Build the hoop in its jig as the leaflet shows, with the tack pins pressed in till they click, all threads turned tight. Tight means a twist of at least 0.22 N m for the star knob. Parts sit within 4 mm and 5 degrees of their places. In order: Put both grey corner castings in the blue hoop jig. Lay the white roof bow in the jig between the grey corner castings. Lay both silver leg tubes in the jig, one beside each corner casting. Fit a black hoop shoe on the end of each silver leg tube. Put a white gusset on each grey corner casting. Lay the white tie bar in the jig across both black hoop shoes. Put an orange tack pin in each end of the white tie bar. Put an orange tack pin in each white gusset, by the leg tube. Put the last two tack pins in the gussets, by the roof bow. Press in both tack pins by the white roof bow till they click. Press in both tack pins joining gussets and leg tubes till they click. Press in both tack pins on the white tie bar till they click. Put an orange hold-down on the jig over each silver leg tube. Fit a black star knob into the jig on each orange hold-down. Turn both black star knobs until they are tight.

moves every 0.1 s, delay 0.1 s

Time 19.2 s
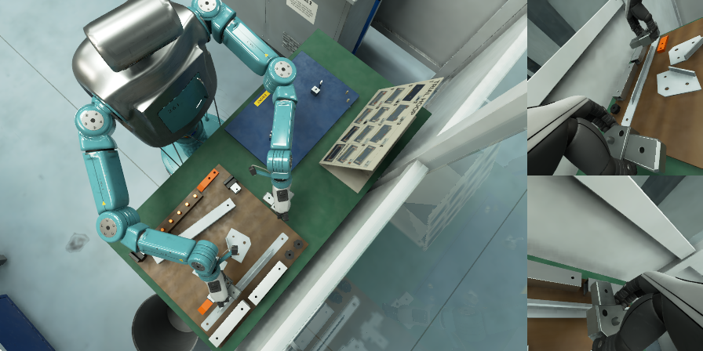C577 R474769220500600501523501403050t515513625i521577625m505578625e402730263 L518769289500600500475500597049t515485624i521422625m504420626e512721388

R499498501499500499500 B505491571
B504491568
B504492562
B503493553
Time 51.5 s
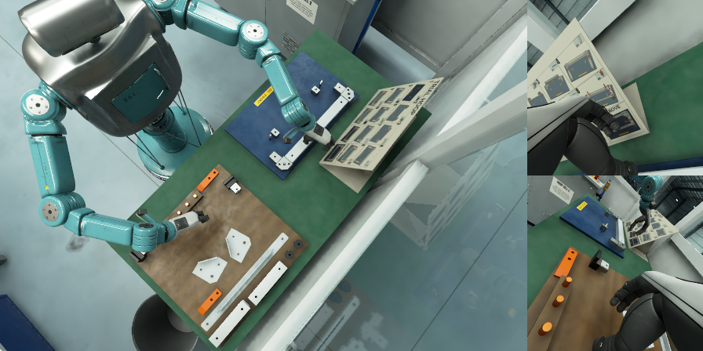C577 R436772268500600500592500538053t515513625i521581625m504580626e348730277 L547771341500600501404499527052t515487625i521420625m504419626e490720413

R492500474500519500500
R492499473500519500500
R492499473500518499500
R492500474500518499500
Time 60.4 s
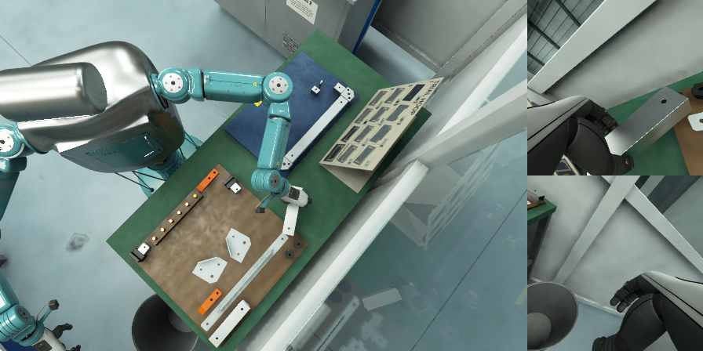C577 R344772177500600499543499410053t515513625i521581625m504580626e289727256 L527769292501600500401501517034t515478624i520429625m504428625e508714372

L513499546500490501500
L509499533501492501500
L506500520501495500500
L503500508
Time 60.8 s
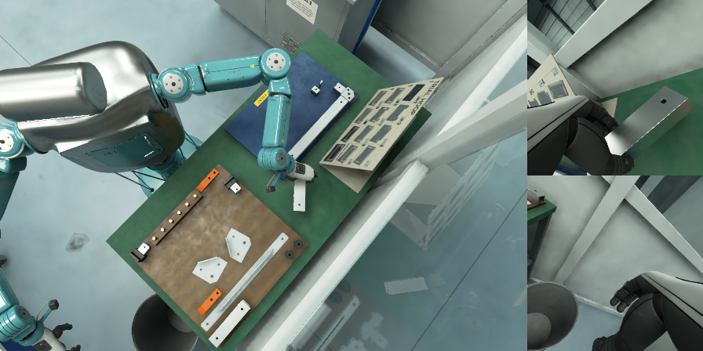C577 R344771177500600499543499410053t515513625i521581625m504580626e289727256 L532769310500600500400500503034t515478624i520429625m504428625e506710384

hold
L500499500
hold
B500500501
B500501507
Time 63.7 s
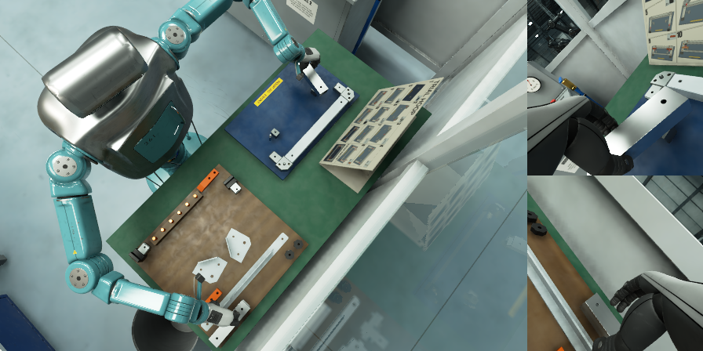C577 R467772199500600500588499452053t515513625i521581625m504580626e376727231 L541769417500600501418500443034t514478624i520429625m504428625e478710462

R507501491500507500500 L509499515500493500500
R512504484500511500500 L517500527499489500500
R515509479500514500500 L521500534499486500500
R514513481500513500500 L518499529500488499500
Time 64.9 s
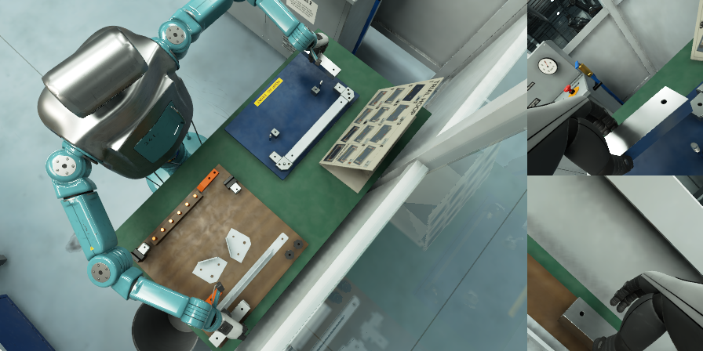C577 R474779189500600500574500433053t515513625i521581625m504580626e389729235 L550769433500600500432500426034t514478624i520429625m503428625e478710462

R500520500
R500522500
R500521500
R500516500
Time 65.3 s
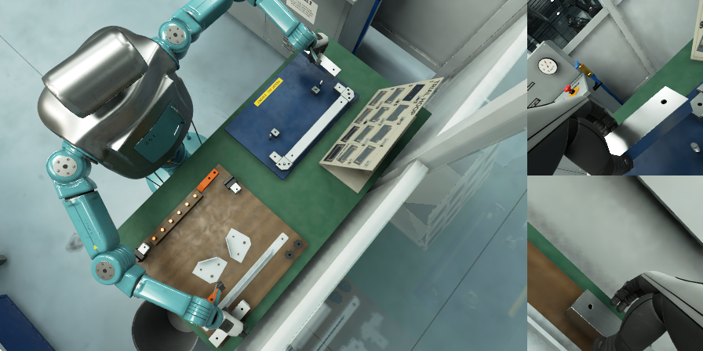C577 R474787189500600500574500433053t515513625i521581625m504580626e390731237 L550769433500600500432500426034t514478624i520429625m503428625e478710462

R500510500
R500505500
hold
hold
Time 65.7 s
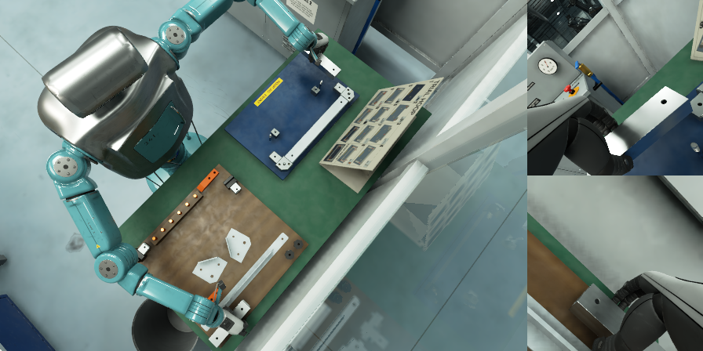C577 R474790189500600500574500433053t515513625i521581625m504580626e391733238 L550769433500600500432500426034t514478624i520429625m503428625e478710462

Rt500503500i500497500m500496500
Rt500509500i500492500m500491500
Rt500512500i500488500m500487500
Rt500511500i500488500m500488500
Rt500500499i500499500m500499499
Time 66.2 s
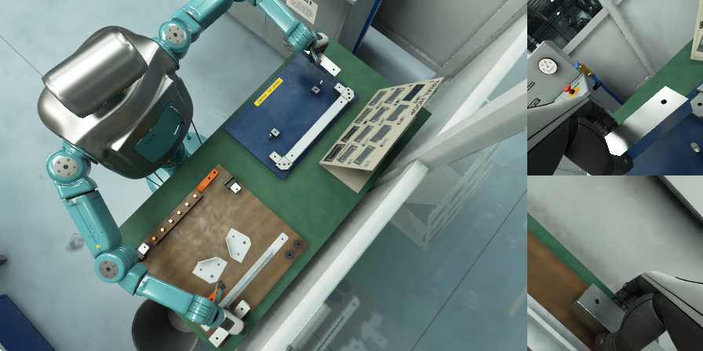C577 R474790189500600500574500433038t515520625i521574626m504573626e391733238 L550769433500600500432500426034t514478624i520429625m503428625e478710462

Rt501510498i500496499m500497498
Rt502522495i499490497m500495497
Rt502528492i499485495m500491496
R500498500m500491497 L500501500
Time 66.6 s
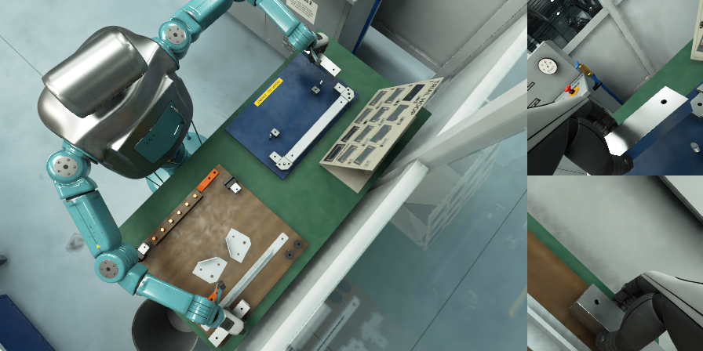C577 R474790189500600500574500433035t515521624i521571626m504571626e391733238 L550769433500600500432500426034t514478624i520429625m503428625e478710462

R500493502t502528492i500482495m500488497 L500507499500499500500
R501485506500498500500t502527492 L501516499500498501500t503473492i501518495m500510497
R501473518500495500500 L501529499
R502465530500492500500e480489490 L500537500
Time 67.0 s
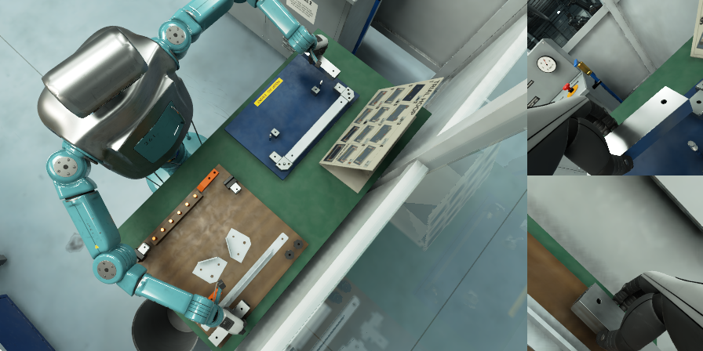C577 R474788190500600500575500434034t515522624i521571625m504571626e390733237 L551772432500600500433500425034t514478624i521429625m503428625e479711461

R502468542500489500500e481490491 L499532500
R503478550500487500500e485495494 L500520500
R503489555500485500500e489500497 L500509500
R503496557501484501500e493503499
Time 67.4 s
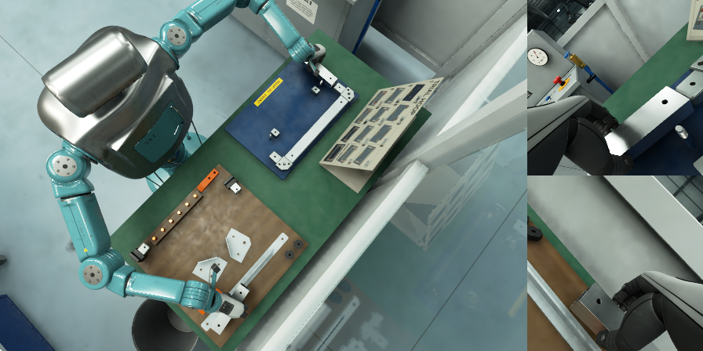C577 R475775207501600499584499446034t515522624i521571625m504571626e382729233 L551785432499600500434499425034t515478624i522429625m503428625e481714459

R503499558501484501500e497504500
R503500558501485500500e500505501
R504500558500485500500e504505503
R504499558500484500500e508505504
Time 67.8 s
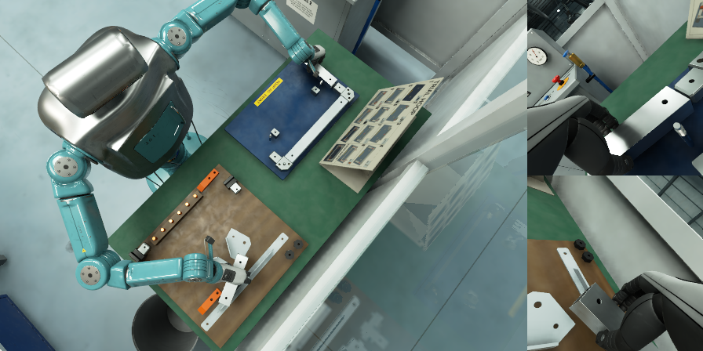C577 R476775231500600500594500466034t515522624i521571625m504571626e380731233 L551786432499600500434500425034t515478624i522429625m503428625e481714459

R504499558501484500500e511505505 Lt504473492i499517495
R503500557501485501500e513505506
R503500557500485500500e516505507
R503500557500485500500
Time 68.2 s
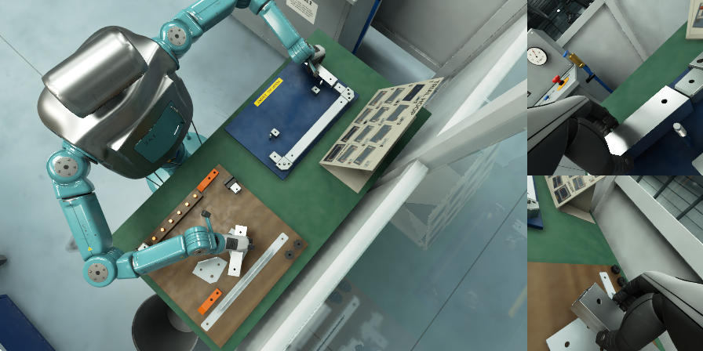C577 R477775256500600500599500489034t515522624i521571625m504571626e384733235 L551786432499600500434500425034t516478624i522429625m503428625e481714459

R504499557500485500500
R504499557500485500500
R503499557500484500500
R503499557501484500500
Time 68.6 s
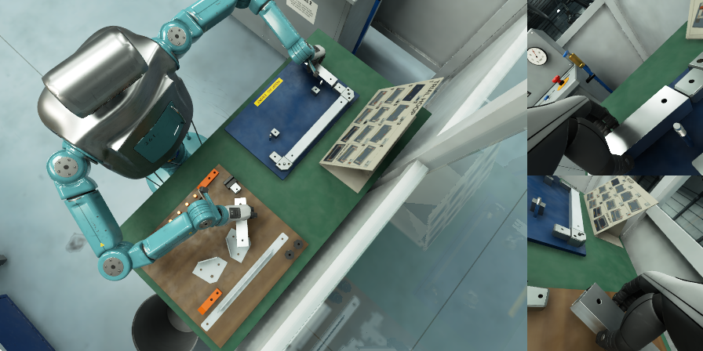C577 R479775280500600499599500511034t515522624i521571625m504571626e393736240 L551786432499600500434500425034t516478624i522429625m503428625e481714459

R504499557501485500500
R504500556500485500500e529501520
R503499556500485500500e529499522
R503499557500485500500e529501525
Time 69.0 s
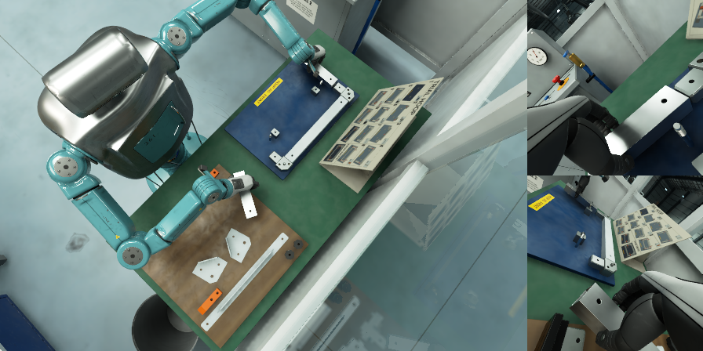C577 R480775305500600500594500533034t515522624i521571625m504571626e404738248 L551786432499600500434500425034t516478624i522429625m503428625e481714459

R503499557500485500500e529502528
R504500557500485500500e528500531
R504499557500485500500
R503499556501485500500
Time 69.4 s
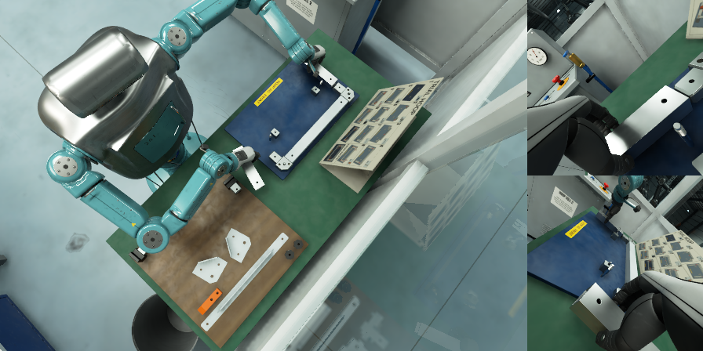C577 R482775329500600500584501553034t515522624i521571625m504571626e417738260 L551786432499600500434500425034t516478624i522429625m503428625e481714459

R502502554501485500500
R502507550500487499500e521489530
R502517538500490499500e516488522
R502525523500494499500t501528492m501488496e507499516
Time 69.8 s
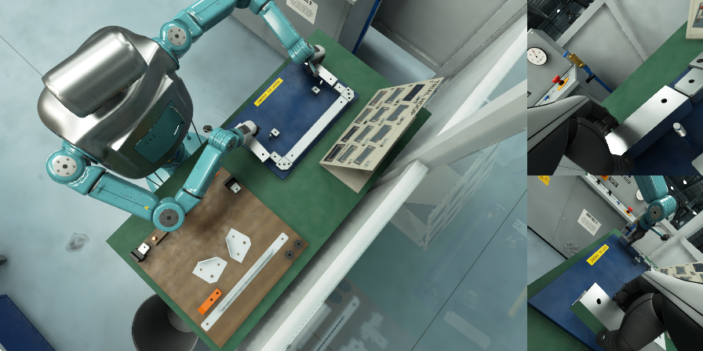C577 R483776352500600500571501570034t515522624i521571625m504571626e427736275 L551786432499600500434500425034t516478624i522429625m503428625e481714459

R501523510501497500500
R500516502
R499508500
hold
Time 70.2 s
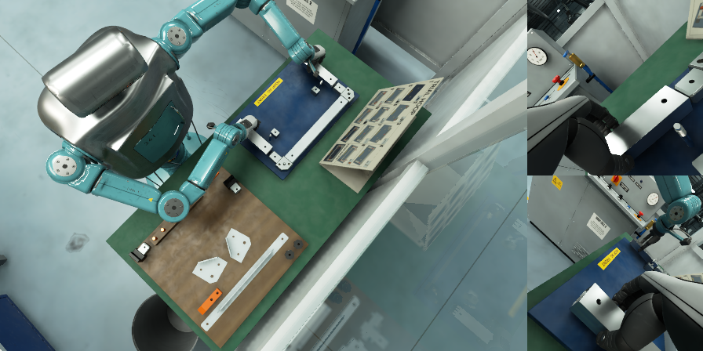C577 R483785359500600500567500575034t515522624i522571625m504571626e428737280 L551786432499600500434500425034t516478624i522429625m503428625e481714459

hold
hold
R501502499499501499500 L499503501500500499500
R502505498 L499506501
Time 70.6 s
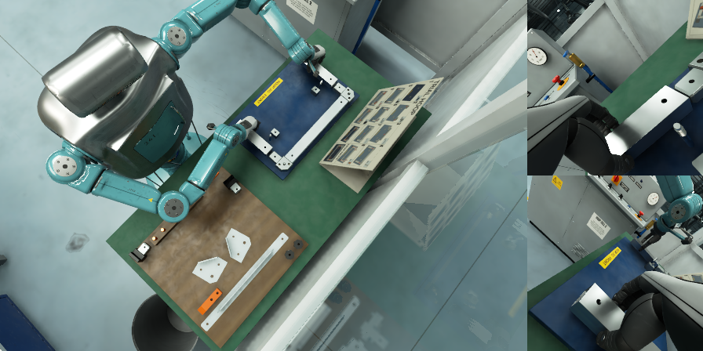C577 R483786359500600500567500574034t515522624i522570625m504571626e428738279 L551786432500600500434500425034t516478624i522429625m503428625e481714459

R502507499 L499507501
R501506499 L500506500
R502503499 L502503499
R504501496 L504501497
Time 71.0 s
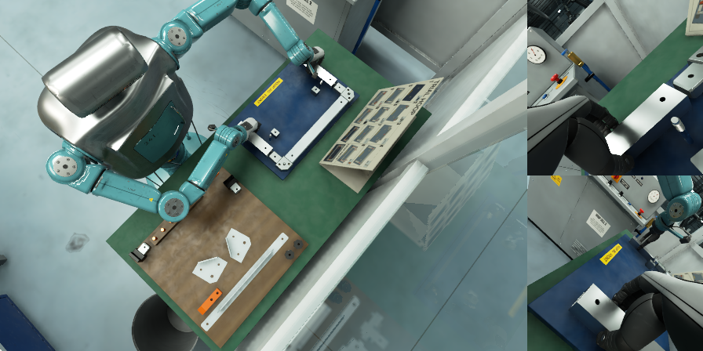C577 R484789358501600499567500574034t515522624i522570625m504571626e428739280 L551789433500600500434500425034t516478624i522429625m503428625e481715458

R507500493 L508500493
R511500490 L511500490
R513500488 L513500488
R514500487 L513500487
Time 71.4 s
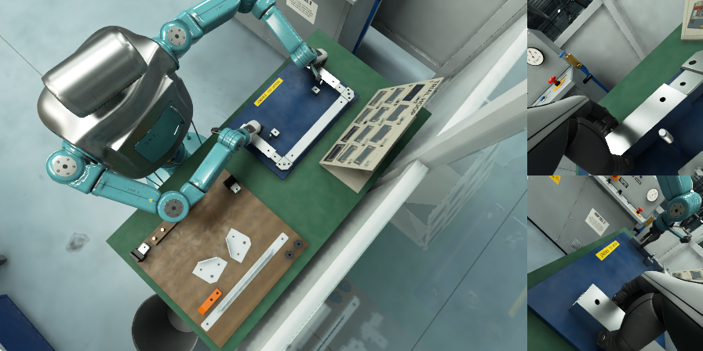C577 R487789355501600499567500574034t515522624i522570625m504571626e428739279 L554789429500600500434500425034t516478624i522429625m503428625e483717456

R513500488 L513500488
R512500489 L512500489
R509500492 L509500492
R505500495 L505500495
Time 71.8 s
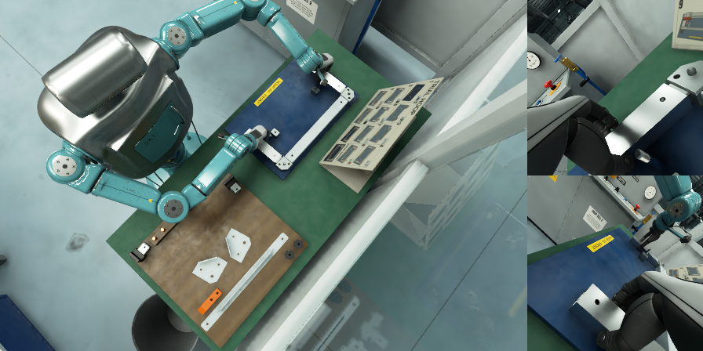C577 R493789350501600499567500574034t515522624i522570625m504571626e428738279 L559789425500600500434500425034t516478624i522429625m503428625e487720451

R502500498 L502500498
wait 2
Rt501515497i499491498m500494498 L501501499t501486497i499509498m500505499
Rt499500500i500499500m500499500 Lt501500500i500501500m500501500
Rt500499500i500501500m500501500 Lt500501500i500499500m500499500
Rt500499500i500502500m500502500 Lt500501500i501498500m500498500
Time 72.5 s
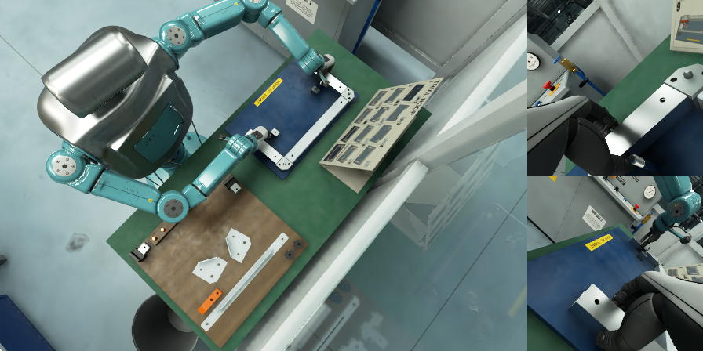C577 R493789350501600500567500574036t515521625i522571625m505571626e428737279 L560789424500600500434500425036t515479624i522428625m503428626e488720449

Rt500499500i500502500m500502500 Lt501501500i500498500m500498500
Rt500498500i500502500m500503500 Lt501502500i500498500m500497500
Rt500493500i500506500m500507500 Lt500506500i499494500m500494500
Rt500495500m500507499 Lm501496500
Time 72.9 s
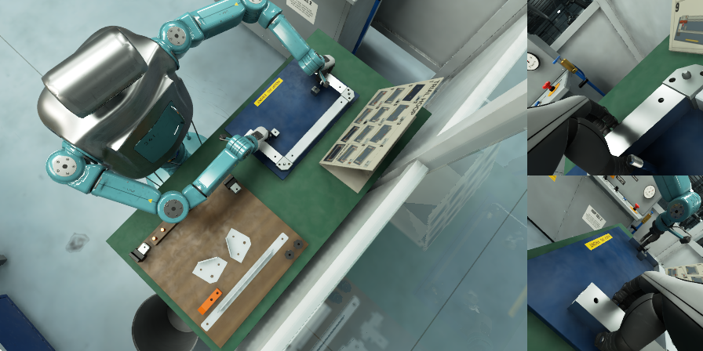C577 R494789349501600499567500574040t516519625i522574625m505574626e428737279 L561789424500600500433500425040t516481624i522426625m503425626e488720449

Rt500497500i499503500m499506499 Lt500503500i499497500
Lt500501500
R500497500t500501500m499502499 L499496499t500504500i500496500m500496499
R500490500m499500499 L498490498t500505500
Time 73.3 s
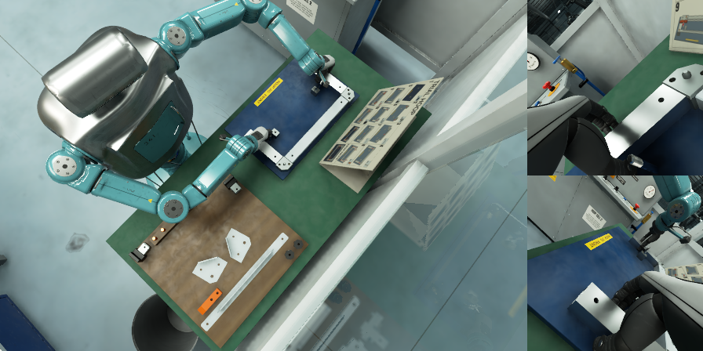C577 R494789349501600499567500574051t515514625i521578625m504581625e428737279 L560789424500600500434500425049t515485624i521421625m504421626e488720449

R500479500t500496500i500505500m500505500e504487495 L494480491501501500500t500504500i500496500m500496500
R500467499m500505500e507474492 L489469481
R497464495500498500500e505471488 L482465471500501500500
R491470489500495500500m500501500e499479483 L477470462
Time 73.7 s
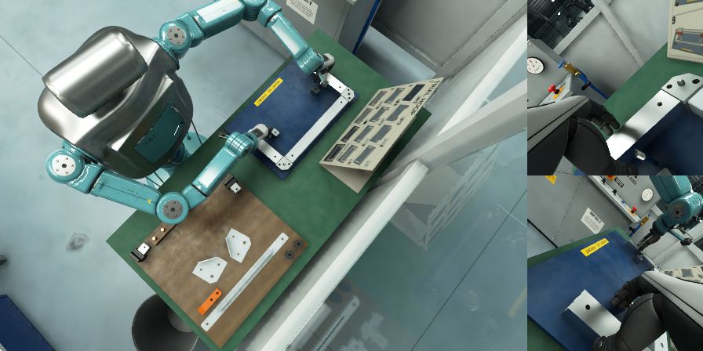C577 R494781349501600499567500574057t515512625i521582625m504585625e430732277 L558781419500600501433501426058t515490624i521417625m504417625e488718450

R483481480501491501500m500498501e491490475 L473480456e510498487
R475492469501486501500m500497501 L472491453500501501500
R470498461500482500500 L471497452
R467500458500481500500 L470500451500501501500
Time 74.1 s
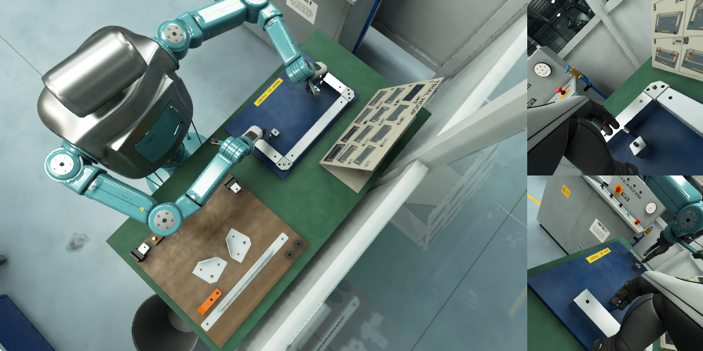C577 R487772341501600500557500582059t515510625i521583625m504585625e427726267 L547772402501600500432501427058t515490624i521417625m504416626e491717446

R466500458500480501500 L470500451500501500500
R465501457500480501500 L470501452500502500500e515507465
R465501457500480501500 L470501452e515502463
R466501457500480501500 L471500452500501501500e515493458
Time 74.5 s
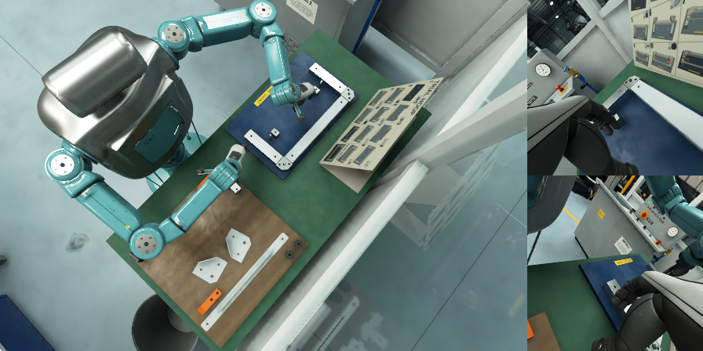C577 R473771323501600500532499595058t515510625i521583625m504584626e414728251 L534772381501600500431501428058t515490624i521417625m504416626e497722433

R466501457500480501500 L471500452500501501500e514485455
R465501457500480501500 L471499452e512482452
R465501457500480501500 L470500452500501501500e508485450
R466501457499480501500 L471500452e504487448
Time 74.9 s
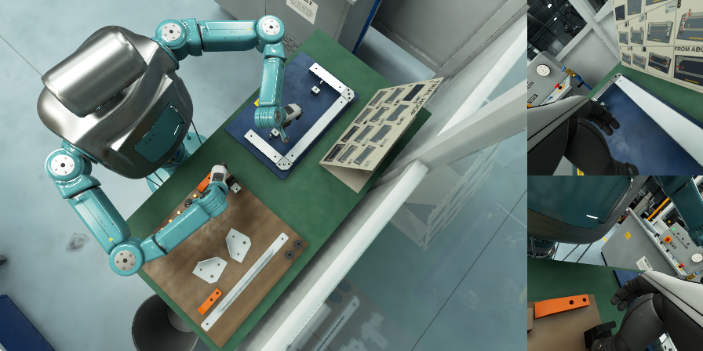C577 R458771304501600501503499600058t515510625i521583625m504584626e401728241 L522772360501600500430501429058t515490624i521417625m504417626e503717414

R466500457499480501500 L470500452500502500500e500485447
R466500457500480501500 L470500452e495481445
R466501457500480501500 L470499452e490477445
R465501457500480501500 L470499452499501501500e484475444
